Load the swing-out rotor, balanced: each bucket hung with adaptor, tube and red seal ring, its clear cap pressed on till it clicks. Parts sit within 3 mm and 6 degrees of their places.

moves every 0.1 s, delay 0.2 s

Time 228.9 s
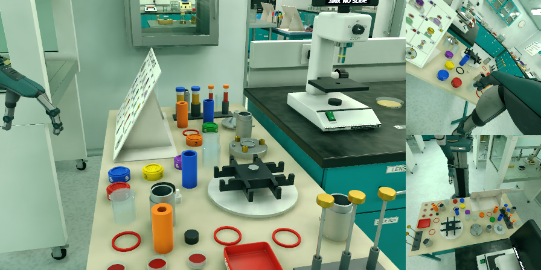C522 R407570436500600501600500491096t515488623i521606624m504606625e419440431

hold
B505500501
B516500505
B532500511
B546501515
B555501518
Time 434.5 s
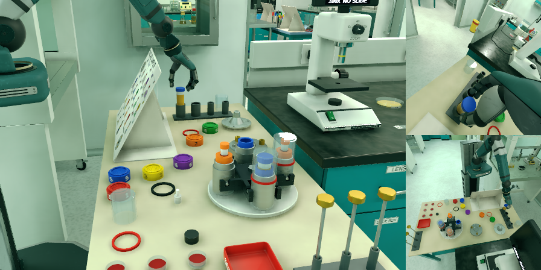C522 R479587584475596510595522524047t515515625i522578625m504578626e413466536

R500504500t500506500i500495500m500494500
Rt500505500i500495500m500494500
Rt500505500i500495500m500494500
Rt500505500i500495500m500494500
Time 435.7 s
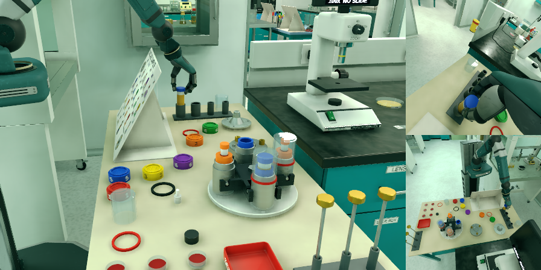C522 R479590584475596510595522524027t516526625i521567625m504567626e415468537

R500492500
R500482500
R500467499
R501457497
R504459489500502500500
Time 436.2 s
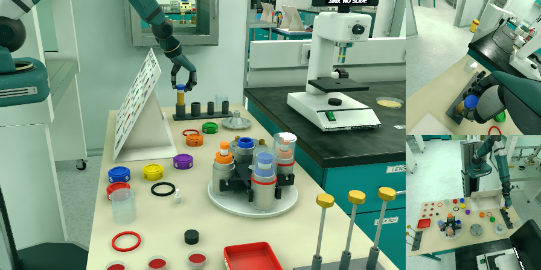C522 R479586584475596510595522524027t516525625i521567625m504567626e413466536

R509468478500505500500
R515481465500508500500
R519489456500510500500
R521493451500511501500
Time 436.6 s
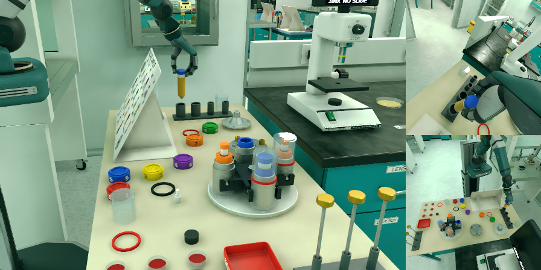C522 R481571580476596511595521521026t516525625i521566625m504567626e407459530

R521494449500511501500
R521494449500511500500
R521494449500510500500
R521494448500510500500
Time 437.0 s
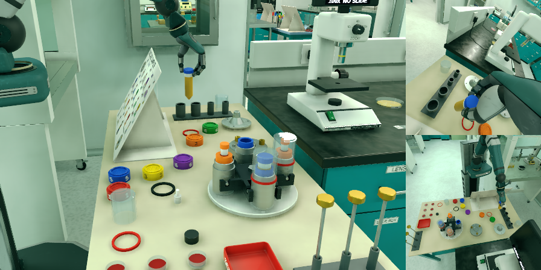C522 R489567561477596515597522506026t516525625i521566625m504567626e407457523

R521494448500511500500
R521494449500511500500
R521494449500510500500t500514496
R520494448499510500500
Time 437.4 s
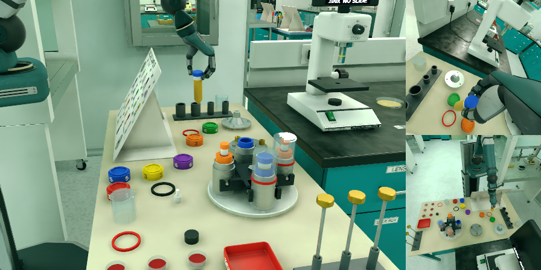C522 R497565541480596518597522491026t516525625i521566625m504567626e409457515

R520494448500510500500
R520494449500510500500
R520494449500509500500
R520494449500509499500
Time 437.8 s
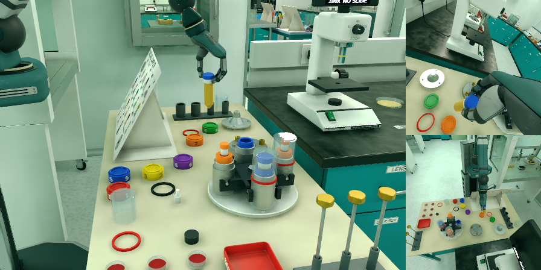C522 R506562521483596521595522477026t516526624i521566625m504567626e412458508

R520494449500509499500
R520494449500509500500
R520494449500509500500
R520494449500508500500
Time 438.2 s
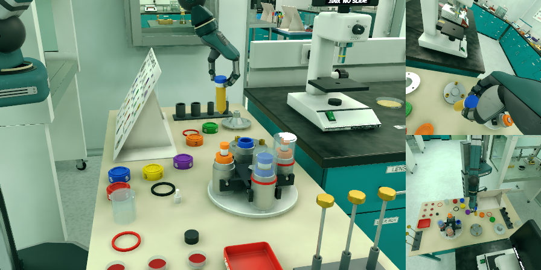C522 R514560501486596523591522464026t516526624i521566625m504567626e416461501

R520494450500507500500
R519498452500507499500
R516504457500506499500
R511508469500504499500t499513497
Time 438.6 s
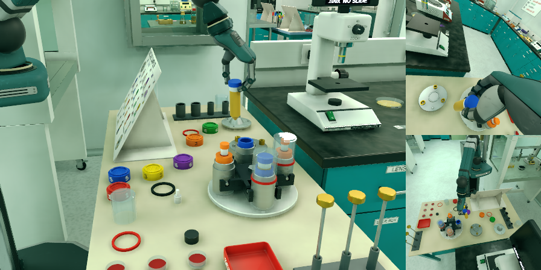C522 R523557480488596525586522453026t516526624i521566625m504567626e422467494

R507510482500503500500
R503507492
R500503497
hold
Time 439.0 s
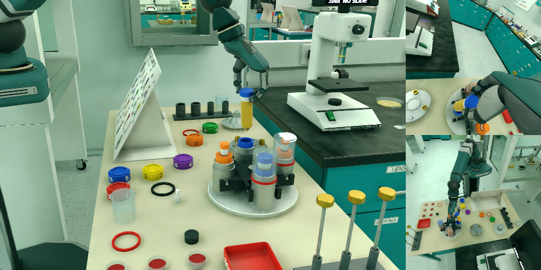C522 R528560467490596525582522448026t515526624i521566625m504567626e427474488

hold
R501500501497493500500
R501501502494487502500
R501502502493484503500
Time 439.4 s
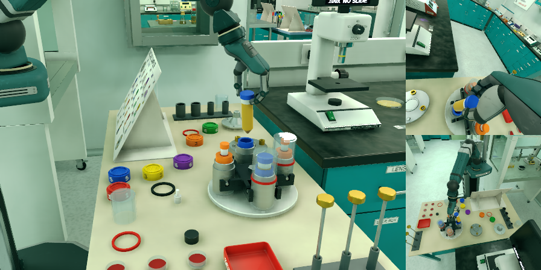C522 R528561467490596525582522447026t515526624i521566625m504567626e427474488

R501503502493484503500
R501503502494486502500
R501503502496489502500
R500502501497493501500
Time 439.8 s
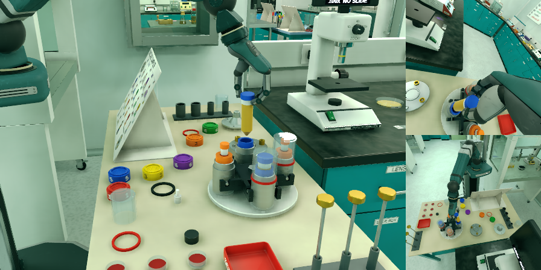C522 R528562467483598514591521463026t515526624i521566625m504567626e428476488

R500502501498495501500
hold
hold
hold
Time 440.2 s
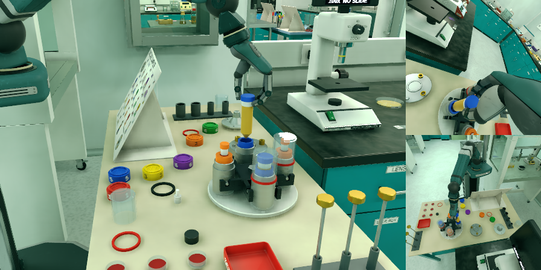C522 R528563467480598507594521473026t515526624i521566625m504567626e429477488

R500502500499499500500
R500506500499497500500
R500510500
R500513500
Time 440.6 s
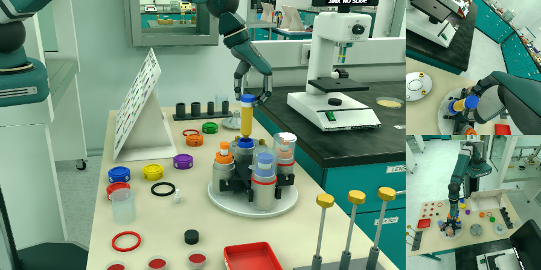C522 R528563467480598506594521475026t515526624i521566625m504567626e430477488

R499517500
R500520500
R500524500
R500526500
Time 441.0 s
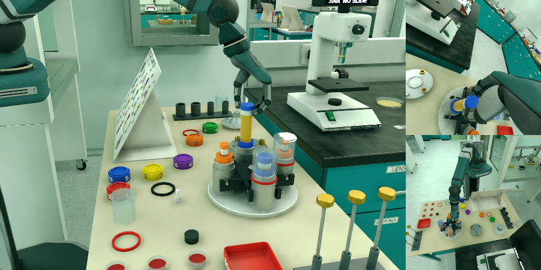C522 R528569467479598505595521476026t515526624i521566625m504567626e431479488

R499526500t501513497
R500524500
R500519500
R500514500
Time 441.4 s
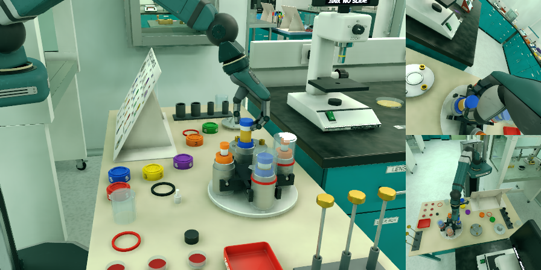C522 R528580467479598505595521476026t515526624i521566625m504567626e434483487

R500508500
R500504500
R500502500
hold
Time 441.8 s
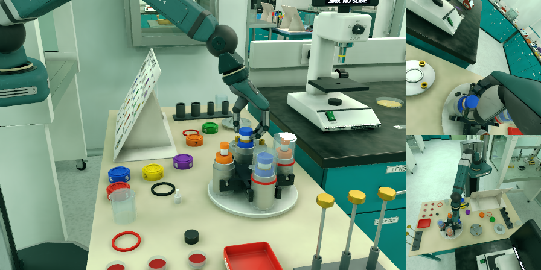C522 R528585467479598505595521476026t515526624i521566625m504567626e435486487

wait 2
Rt500506499i500497500m500496499
R500500500t499500500i500499500m500499500
Rt500498500i500502500m500502500
R500498500t500496500i500504500m500504500
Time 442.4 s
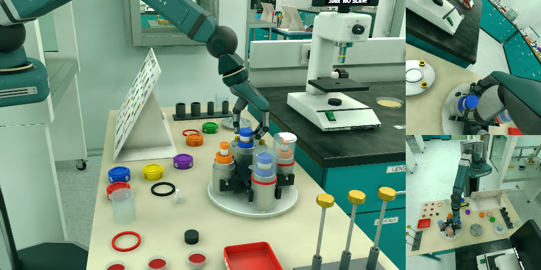C522 R528586467479598505595521476026t515526624i521566625m504567626e435487487

R500490500t500491500i500511500m500512500
R499481501t500491500i500511500m500511499
R496471506501500501500t500494500i500507500m501506499
R492467514502501502500m501502499
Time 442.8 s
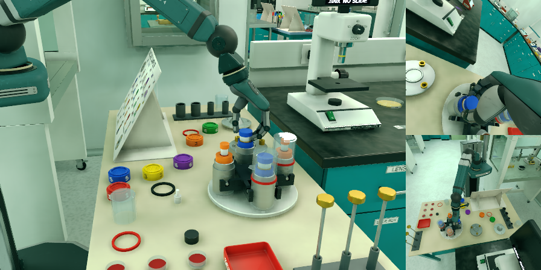C522 R528585467479598505595521476036t515521625i522571625m503572626e435486487

R485476527503503502500t500492500i499508500m500507500
R478490538505504503500m500507500
R475504545505504505500
R474511547505504506500i500502500
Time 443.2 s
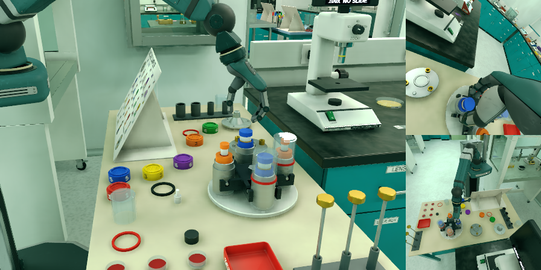C522 R525573473478597508594523475051t515514625i521580626m504580625e430478490

R474514547505505506500
R474514547505505505500
R475514547504504505500
R475514547504503506500
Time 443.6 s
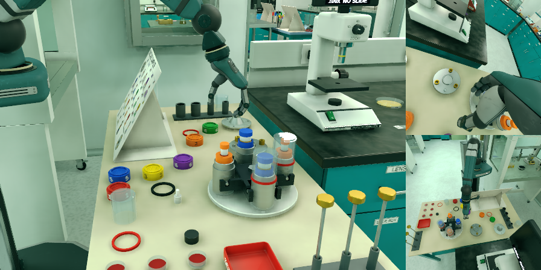C522 R514576492472595517590532471063t515508625i521586625m504586625e427471497

R474515548504503506500
R474515548503503506500
R474514548503502506500
R474514548502502506500
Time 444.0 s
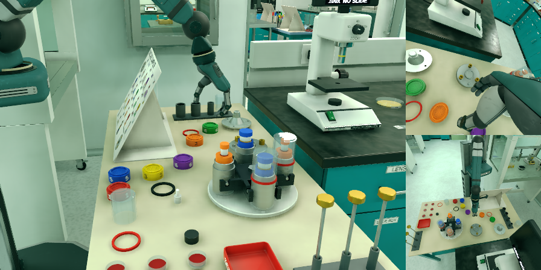C522 R503582511466591524586540468063t515508625i521586626m504586625e425469505

R475517547502502505500
R476520545501502505500
R477526541501501505500
R480530536500501505500
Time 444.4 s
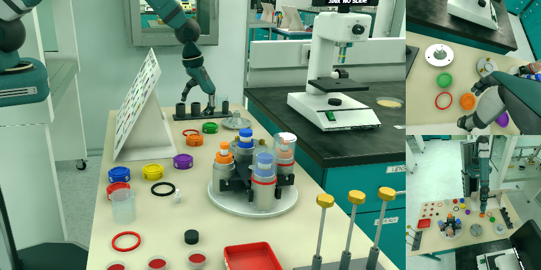C522 R491590533460587528581548467063t515508625i521586626m504586625e424469516

R485527527500501504500
R490519518
R495509509
hold
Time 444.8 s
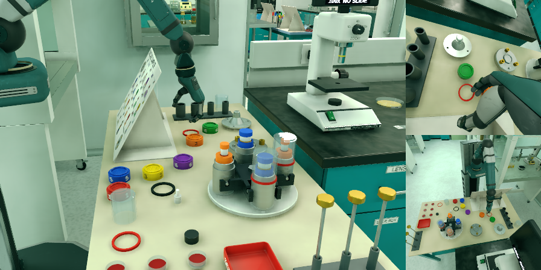C522 R484600546455584529578553466063t515508625i521586626m504586625e427474522

hold
hold
R501507500
R502513499
R502516499
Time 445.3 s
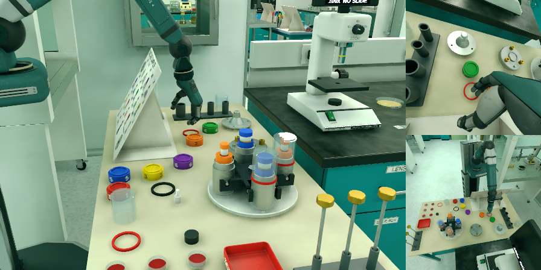C522 R483602548455584529577553466063t515508625i521586626m504586625e428475524

R501514500
R500512500
R501509499500501500500
R503505497
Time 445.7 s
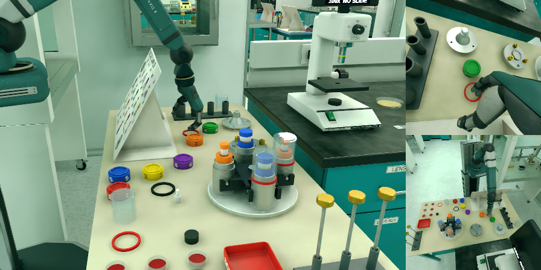C522 R483608548454584529577554466063t515508625i521586626m504586625e430479524

R505502495500501500500
R509500492500502500500
R512500489500503500500
R514500488500503500500
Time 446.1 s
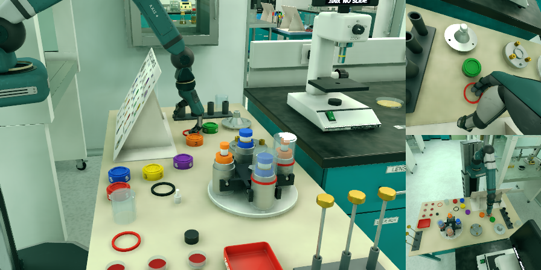C522 R484610547455584529577554465063t515508625i521586626m504586625e432481524

R514500490500503500500
R515500491500503500500
R517500492500503500500
R519500491500502500500
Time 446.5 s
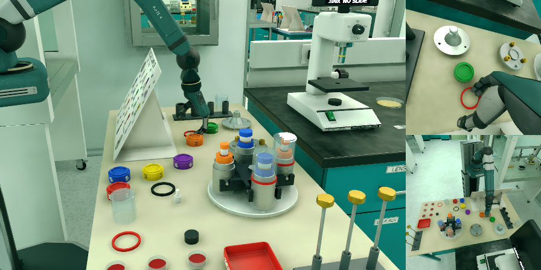C522 R491610542456584532575554462063t515508625i521586626m504585625e434484521

R520501491500501499500
R519501490500497497500
R518501490499491495500m500501500
R518501491499487494500m500502500
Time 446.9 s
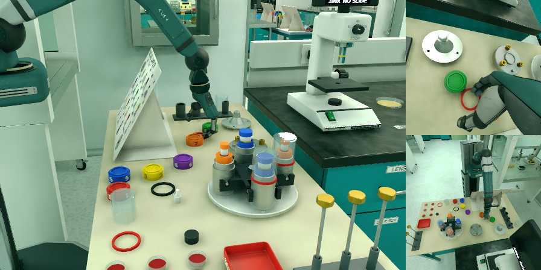C522 R498610538457584532575553460062t515508625i521585626m504585625e437487518

R518502492498485493500
R517502493498484493500
R516502494498485493500m500501500
R516502495497486494500
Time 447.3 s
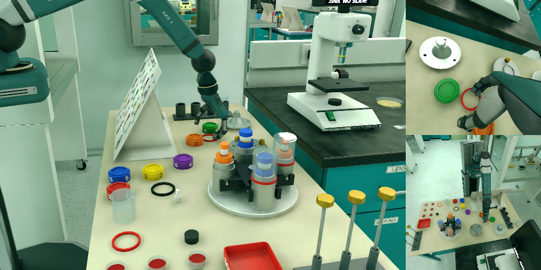C522 R505611535459588524584547472063t515507625i521585626m504585625e438489517

R515501496497487495500
R513501497498489495500
R510501497498492495500
R504498498499495497500
